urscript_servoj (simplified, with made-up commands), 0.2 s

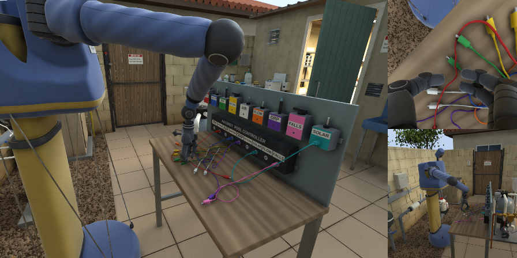R joints 84 36 -120 116 -61 -19 116, 570 -164 40, 0 0 -100, 62 78 0, 30, tips 0 -27 159, 15 26 160, -15 25 160. Torso joints 867. Base. Camera 278 -1074 550, 31 89 -33, 94 -33 2
servoj([1.4643, 0.6246, -2.0967, 2.0278, -1.0682, -0.3317, 2.0163])
rq_move(205)
set_thumb([0.000, -0.027, 0.159])
set_index([0.015, 0.026, 0.160])
set_middle([-0.015, 0.025, 0.160])
set_torso([0.867])
set_base([0.000, 0.000, 0.0000])

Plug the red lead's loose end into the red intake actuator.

servoj([1.5293, 0.6642, -2.0867, 2.0767, -1.1024, -0.2852, 2.0451])
rq_move(204)
set_thumb([0.000, -0.028, 0.159])
set_torso([0.865])
set_base([0.000, 0.000, -0.0002])
